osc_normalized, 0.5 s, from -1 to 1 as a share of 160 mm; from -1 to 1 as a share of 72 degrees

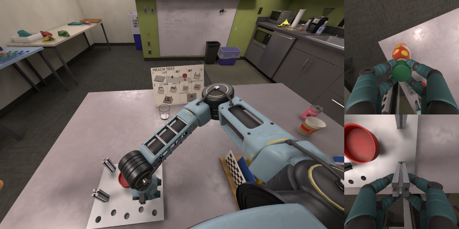R 276 -6 887, 0 0 -100, -35 -94 0, 17, tips 19 -18 131, 19 16 131, -19 6 127, -19 -6 127. L 491 471 1146, 0 0 -100, 74 -67 0, 16, tips 19 16 130, 19 -16 130, -19 -13 130, -19 12 130. Base. Camera 128 -33 1421, 64 -31 -71, -43 -90 0

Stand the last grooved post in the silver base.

[-0.005, 0.000, 0.000, 0.000, 0.000, 0.000, 0.96, 0.000, 0.000, 0.000, 0.000, 0.000, 0.000, 0.000, 0.000, 0.000, 0.000, 0.000, 0.000, 0.000, 0.000, 0.000, 0.000, 0.000, 0.000, 0.99, 0.000, 0.000, 0.000, 0.000, 0.000, 0.000, 0.000, 0.000, 0.000, 0.000, 0.000, -0.006, 0.000, 0.000, 0.000]
